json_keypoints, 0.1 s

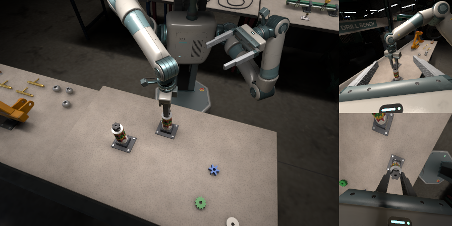R 632 -153 188, 0 0 -100, -99 12 0, 36. L 526 51 420, 34 -90 -26, -93 -36 1, 128. Base. Camera 1107 -151 872, -56 1 -83, 2 100 0
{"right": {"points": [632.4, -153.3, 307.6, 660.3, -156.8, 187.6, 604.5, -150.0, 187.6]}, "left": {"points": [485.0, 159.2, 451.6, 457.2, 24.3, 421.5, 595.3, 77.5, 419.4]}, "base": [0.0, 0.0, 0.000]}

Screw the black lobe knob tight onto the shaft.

{"right": {"points": [632.6, -153.5, 305.8, 654.1, -164.4, 185.8, 610.8, -143.0, 185.8]}, "left": {"points": [485.1, 159.3, 451.5, 457.3, 24.4, 421.3, 595.4, 77.5, 419.4]}}
